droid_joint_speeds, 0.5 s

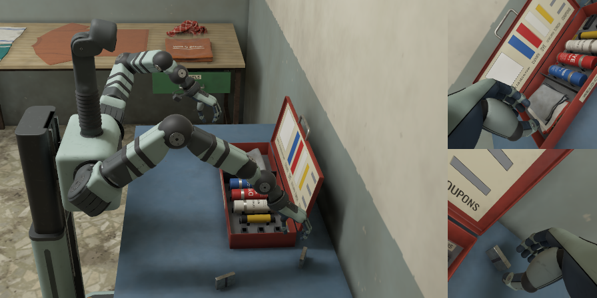R joints 133 -3 1 83 10 -13 13, 651 -213 114, 2 -1 -100, 97 -25 2, 37, tips 13 15 105, 18 64 105, 4 64 106, -10 65 102. L joints 161 74 55 129 74 -6 -44, 425 299 225, 9 -2 -100, -98 17 -9, 23, tips 13 -21 104, 18 -57 105, 3 -57 105, -11 -57 103. Torso joints 660. Base. Camera 316 -1406 1132, 8 85 -52, 100 -8 3

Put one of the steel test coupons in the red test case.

[-0.40, -0.06, -0.01, -0.53, 0.19, -0.24, 0.21, 0.54, 0.000, 0.000, 0.000, 0.000, 0.000, 0.000, 0.000, 0.000, 0.000, 0.000, 0.000, 0.000, 0.00, 0.00, 0.00, 0.00, 0.00, 0.00, 0.00, 0.72, 0.000, 0.000, 0.000, 0.000, 0.000, 0.000, 0.000, 0.000, 0.000, 0.000, 0.000, 0.000, 0.000, 0.000, 0.000, 0.000]
